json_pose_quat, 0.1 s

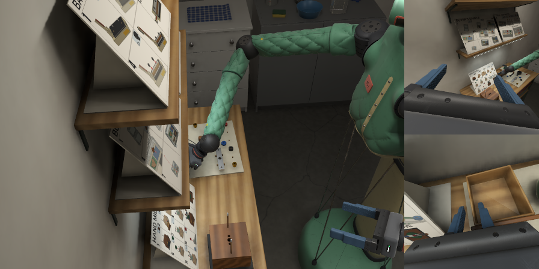R 913 -114 66, 69 0 -72, -1 -100 0, 31. L 528 610 683, 82 -55 -16, -57 -74 -35, 110. Base. Camera 863 1073 1495, -4 -70 -72, -99 10 -5
{"right": {"position": [0.913, -0.114, 0.066], "rotation": [0.002, 0.928, -0.002, 0.372], "gripper": 0.031}, "left": {"position": [0.528, 0.610, 0.683], "rotation": [0.076, 0.676, -0.351, 0.643], "gripper": 0.110}, "base": [0.000, 0.000, 0.000]}

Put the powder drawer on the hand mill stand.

{"right": {"position": [0.921, -0.113, 0.046], "rotation": [0.001, 0.928, -0.002, 0.373]}, "left": {"rotation": [0.076, 0.676, -0.351, 0.644]}}
